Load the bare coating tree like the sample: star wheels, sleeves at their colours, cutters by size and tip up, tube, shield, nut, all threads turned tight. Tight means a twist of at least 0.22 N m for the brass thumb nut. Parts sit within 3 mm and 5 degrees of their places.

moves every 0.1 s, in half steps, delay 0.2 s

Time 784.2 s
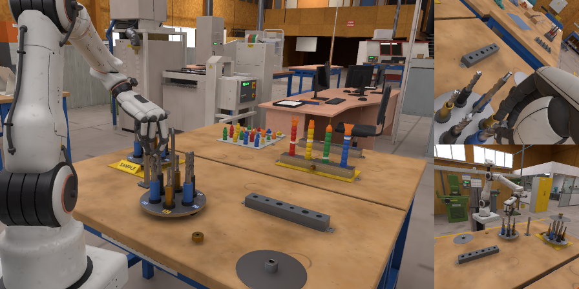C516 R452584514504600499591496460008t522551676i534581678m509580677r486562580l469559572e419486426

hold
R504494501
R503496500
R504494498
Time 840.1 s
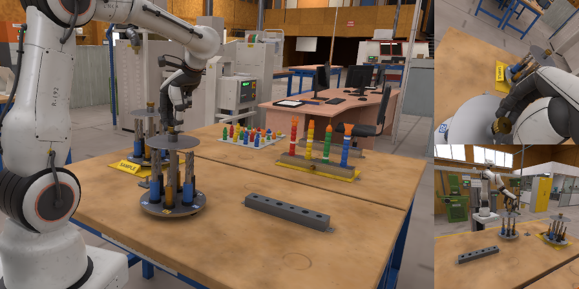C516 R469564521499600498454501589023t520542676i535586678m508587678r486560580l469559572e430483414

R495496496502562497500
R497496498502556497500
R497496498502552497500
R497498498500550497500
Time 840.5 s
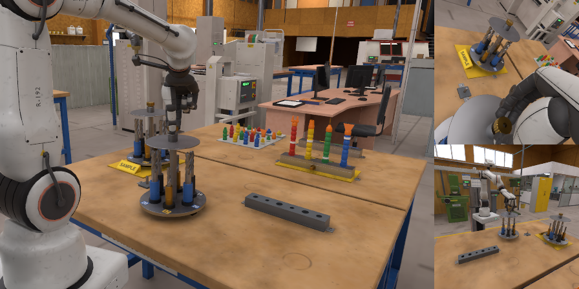C516 R469564520499600499502501600023t520542676i535586678m508587678r486560580l469559572e421481402

R497498498500548497500
R497498498500546497500t506525492
R497498498498546499500
R497498498498548499500
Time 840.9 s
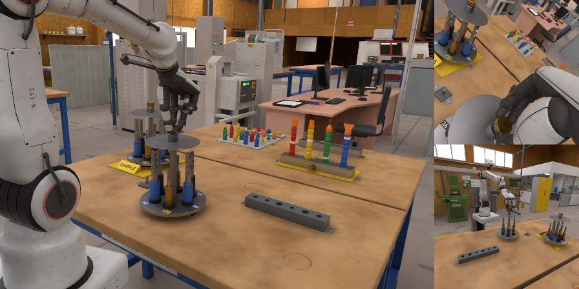C516 R468564520499600500539500592023t520542676i535586678m508587678r486560580l469559572e418481396

R497498498500552497500
R496498499498558499500
R496498499498564499500
R496498499498572499500
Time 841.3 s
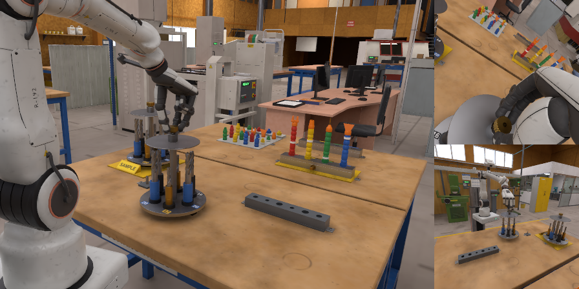C516 R468564520500600500566500575023t521543676i535586678m508587678r486560580l469559572e418481395

R496498499498582499500
R497498500498592499500
R497498500498600499500
R497498500497600500500
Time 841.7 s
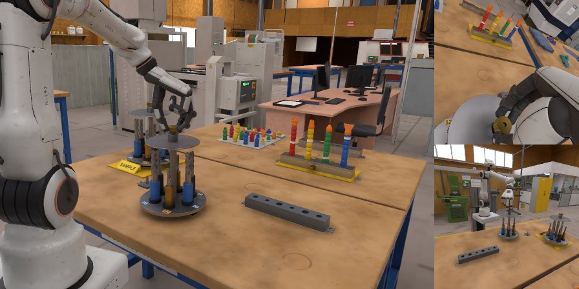C516 R468565520500600501597500522023t522543676i535587679m508587678r486560580l469559572e420482404

R497498500497600500500i496484495m500489496
R499496502497598500500
R500498500498596503500
R498498499499590502500
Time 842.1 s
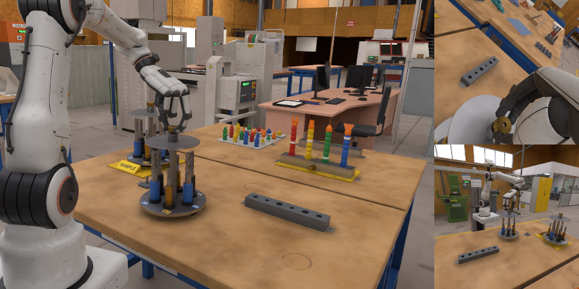C516 R468565520501600501587500450023t522543676i535587679m508587678r486560580l469559572e422486426

R498498499499580502500
R500498500500552503500
R500498500t502524492
hold
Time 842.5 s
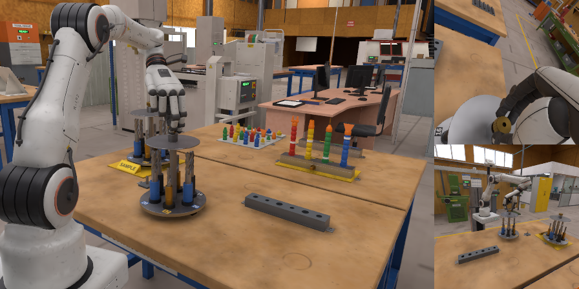C516 R468565520501600500546500411023t523542676i534587679m508587678r486560580l469559572e428495445

hold
R498498499499496502500t501512497i498492497m500495498
R498498499499492502500t501500500i500499500m500499500
R498498499502490501500t500499500i500501500m500501500
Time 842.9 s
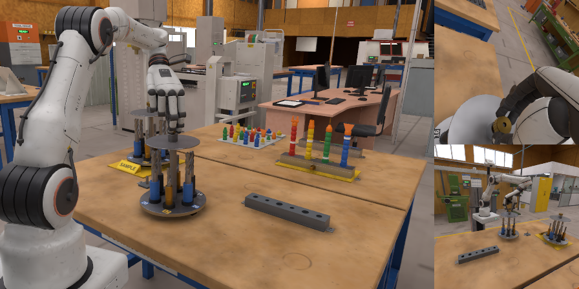C516 R468565520500600500538500408024t522542676i534587679m508587678r486560580l469559572e429497447

R498498499502486501500t500499500i500501500m500502500
R501498498500460500500t499498500i500501500m500502500
R501498498500430500500t499497500i500502500m500503500
R498496496502414501500t499493500i499509499m500508499r500499502l501498504
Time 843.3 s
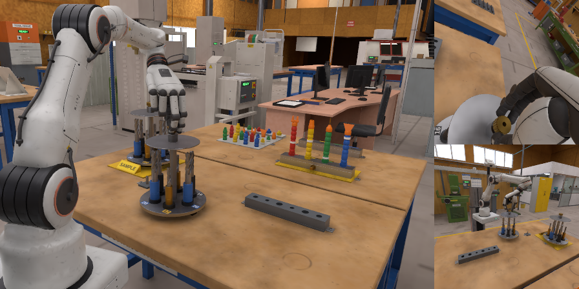C516 R468565520500600499548500412028t523541676i534590679m508589678r486560580l469559572e428496446

R498496496503408500500t499495500m501509499r500497509l500498504
R500496497503402500500t499498500i500504499m501505500l501497508
R500496497503404500500t499501500m501500500r500499504l500499505
R500496497503402500500r500500503l501500504
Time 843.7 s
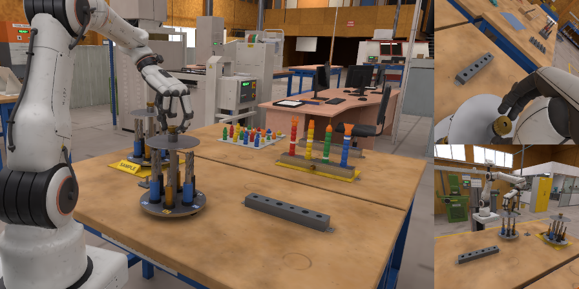C516 R468565520499600499588500452041t522535677i534597678m508597678r486559583l469558575e423487430

R500496497503404500500t500501500m500499500r500500503l501500502
R500496497503404500500l501500502
R500496497504414501500r500500503l500500502
R501496496504426501500r500500503l500500502
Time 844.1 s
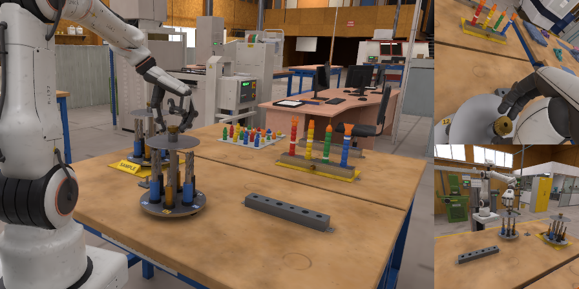C516 R468565521499600498597501524041t521536677i534597678m509597678r486557590l469556581e421482408

R501496496504436501500
R502496497503444500500l501499501
R502498497502450501500l501499501
R502498497503452502500
